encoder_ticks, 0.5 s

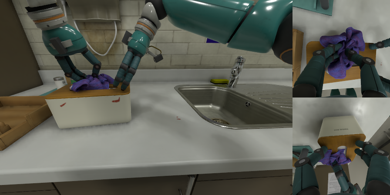R joints 76 25 -38 71 83 -91 -130, 524 28 990, -9 49 -87, -100 -6 7, 70, tips 0 -44 145, 12 43 146, -12 43 147. L joints 71 49 -45 102 -116 87 -28, 550 133 994, 40 -17 -90, 1 -98 18, 3, tips 0 14 145, 12 -5 147, -12 -8 146. Torso joints 482. Base. Head -7 24. Camera 198 -12 1072, 91 -11 -41, -12 -99 0
2915,2332,1617,2852,2998,1009,569,70,0,-44,145,12,43,146,-12,43,147,2850,2611,1536,3207,732,3034,1726,3,0,14,145,12,-5,147,-12,-8,146,482,0,0,2048,1969,2321

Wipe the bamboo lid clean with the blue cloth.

2910,2330,1611,2853,2989,1015,567,71,0,-45,146,12,42,148,-12,43,147,2798,2707,1576,3211,781,2995,1643,0,0,-20,124,12,22,131,-12,19,131,481,0,0,2048,1969,2321
